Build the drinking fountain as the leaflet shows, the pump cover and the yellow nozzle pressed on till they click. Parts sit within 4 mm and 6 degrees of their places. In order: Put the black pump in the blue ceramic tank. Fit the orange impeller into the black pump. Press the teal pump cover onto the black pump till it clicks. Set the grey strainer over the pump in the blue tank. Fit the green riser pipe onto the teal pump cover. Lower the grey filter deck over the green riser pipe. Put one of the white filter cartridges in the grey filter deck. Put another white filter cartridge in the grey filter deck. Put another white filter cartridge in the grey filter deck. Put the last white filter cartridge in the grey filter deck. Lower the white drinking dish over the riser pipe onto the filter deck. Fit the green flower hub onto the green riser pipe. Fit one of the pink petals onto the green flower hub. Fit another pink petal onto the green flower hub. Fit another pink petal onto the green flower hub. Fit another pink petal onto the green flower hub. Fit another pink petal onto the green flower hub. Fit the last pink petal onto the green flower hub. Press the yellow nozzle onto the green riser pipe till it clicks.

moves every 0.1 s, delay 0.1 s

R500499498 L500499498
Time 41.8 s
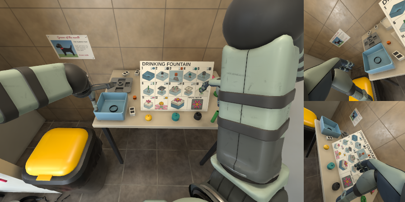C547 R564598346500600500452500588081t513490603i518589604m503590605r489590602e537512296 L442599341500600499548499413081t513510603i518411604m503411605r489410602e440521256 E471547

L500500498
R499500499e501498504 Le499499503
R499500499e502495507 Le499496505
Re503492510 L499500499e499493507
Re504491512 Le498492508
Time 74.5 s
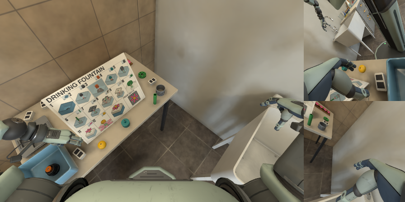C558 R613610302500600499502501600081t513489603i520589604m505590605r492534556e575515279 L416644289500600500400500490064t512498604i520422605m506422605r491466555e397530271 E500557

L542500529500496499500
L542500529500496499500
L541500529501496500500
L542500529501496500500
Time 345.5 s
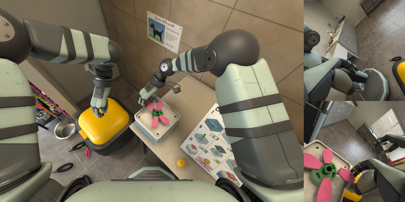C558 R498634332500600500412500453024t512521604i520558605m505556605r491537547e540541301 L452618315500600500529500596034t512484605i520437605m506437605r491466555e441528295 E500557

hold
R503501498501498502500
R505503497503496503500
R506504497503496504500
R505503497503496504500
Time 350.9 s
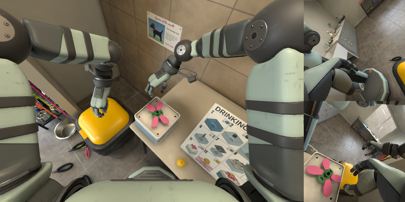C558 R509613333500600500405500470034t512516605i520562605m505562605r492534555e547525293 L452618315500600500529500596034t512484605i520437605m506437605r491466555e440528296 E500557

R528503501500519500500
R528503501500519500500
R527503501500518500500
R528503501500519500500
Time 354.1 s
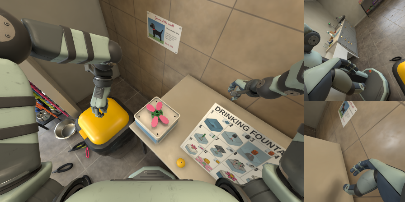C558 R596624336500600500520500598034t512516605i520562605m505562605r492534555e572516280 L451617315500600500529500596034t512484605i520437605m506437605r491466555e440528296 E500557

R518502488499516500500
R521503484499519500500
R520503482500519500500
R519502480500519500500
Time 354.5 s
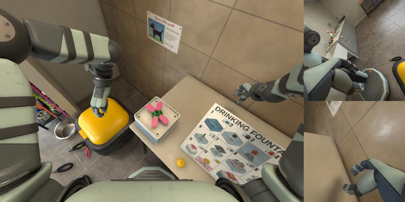C558 R603625331499600500541500591034t512516605i520562605m505562605r492534555e572516280 L451617315500600500529500596034t512484605i520437605m506437605r491466555e440528296 E500557

R519502479500519500500
R519502480500518499500
R519503479500518499500
R519503480500519500500
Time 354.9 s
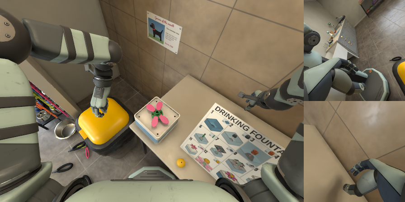C558 R612626322500600500566500575034t512516605i520562605m505562605r492534555e571516281 L451617315500600500529500596034t512484605i520437605m506437605r491466555e440528296 E500557

R519503480500519500500
R519503480500519500500
R518503480500519500500
R519503479500519500500
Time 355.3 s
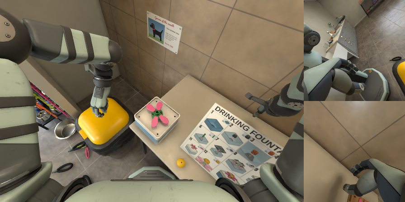C558 R620628313500600500585500553034t512516605i520562605m505562605r492534555e571517282 L451617315500600500529500596034t512484605i520437605m506437605r491466555e440528296 E500557

R519502479500519500500
R519502480500519500500
R519503480500519500500
R518503480500519500500
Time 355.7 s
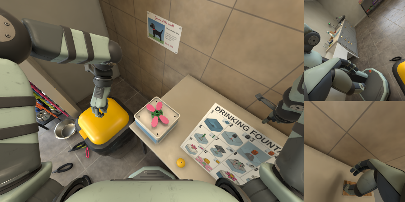C558 R629629304500600500597500526034t512516605i520562605m505562605r492534555e573519284 L451617315500600500529500596034t512484605i520437605m506437605r491466555e440528296 E500557

R519503480499519500500
R519503480499519500500
R519502480500518500500
R519502479500518500500
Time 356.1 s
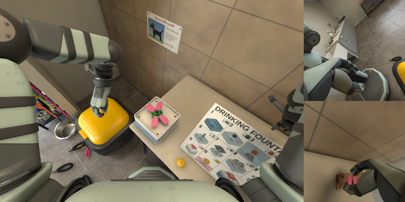C558 R637631296500600500600500497034t512516605i520562605m505562605r492534555e576522285 L451617315500600500529500596034t512484605i520437605m506437605r491466555e440528296 E500557

R519502479500519499500
R518503480500519499500
R518503480500519500500
R519502480500519500500
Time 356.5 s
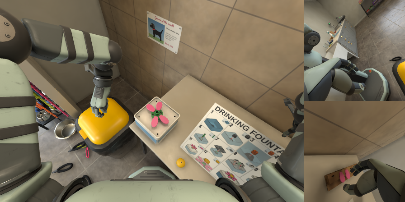C558 R646632287500600500595500469034t512516605i520562605m505562605r492534555e582525286 L451617315500600500529500596034t512484605i520437605m506437605r491466555e440528296 E500557

R519502480500519500500
R519502480500519500500
R519503479500519500500
R518504479500519500500
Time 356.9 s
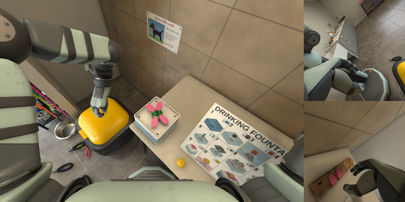C558 R655634278500600500582500442034t512516605i520562605m505562605r492534555e589529284 L451617315500600500529500596034t512484605i520437605m506437605r491466555e440528296 E500557

R518507480500519500500
R517521482500517500500
R514535484500514500500
R509542489500509500500
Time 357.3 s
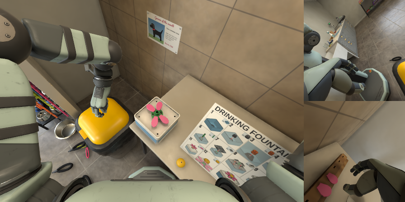C558 R663641270500600500563500422034t512516605i520562605m505562605r492534555e598537283 L451617315500600500529500596034t512484605i520437605m506437605r491466555e440528296 E500557

R503543495500505500500
R500536498
R498525499
R498512499
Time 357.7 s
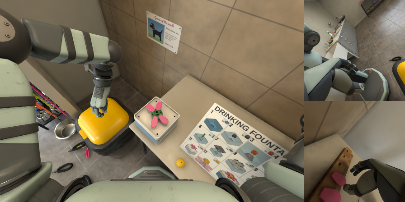C558 R664658268499600499558500418034t512516605i520562605m505562605r492534555e606553284 L451617315500600500529500596034t512484605i520437605m506437605r491466555e440528296 E500557

hold
hold
hold
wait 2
R498499500
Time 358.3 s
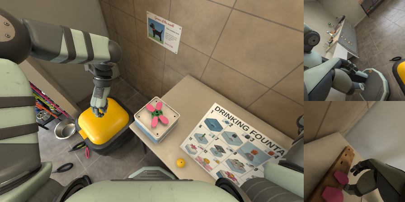C558 R664660268500600500558500418034t512516605i520562605m505562605r492534555e607556284 L451617315500600500529500596034t512484605i520437605m506437605r491466555e440528296 E500557

hold
hold
hold
R498505497500499499500
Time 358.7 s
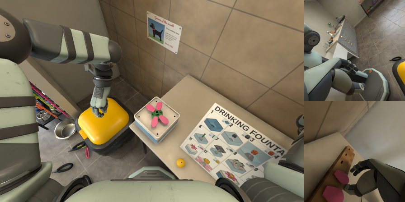C558 R664660268500600500558500418034t512516605i520562605m505562605r492534555e606556284 L451617315500600500529500596034t512484605i520437605m506437605r491466555e440528296 E500557

R498512495
R499512495
R500509498
R500506501
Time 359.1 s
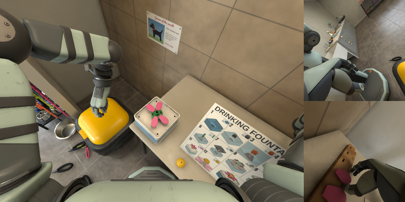C558 R664665267500600500559499419034t512516605i520562605m505562605r492534555e607559284 L451617315500600500529500596034t512484605i520437605m506437605r491466555e440528296 E500557

R501503502
R501501501
hold
hold
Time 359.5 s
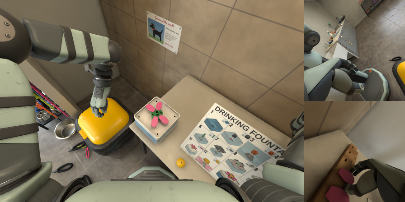C558 R664667268500600500559499419034t512516605i520562605m505562605r492534555e607561285 L451617315500600500529500596034t512484605i520437605m506437605r491466555e440528296 E500557

hold
Rt500502500i500498500m500498500
Rt500505500i500494500m500495500
Rt500505500
Rt500505500i500494500m500495500
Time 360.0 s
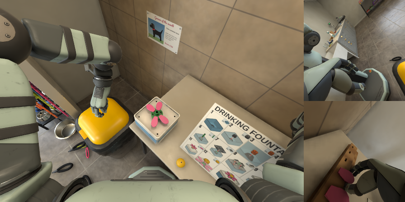C558 R664667268500600500559500419028t512519605i520559606m505559605r492534555e607561285 L451617315500600500529500596034t512484605i520437605m506437605r491466555e440528296 E500557

Rt500502500i500498500m500499500
Rt501506499i499496499m500499499r500500499
Rt501511497i499495498m500497498r500500497
Rt502512497i499494498
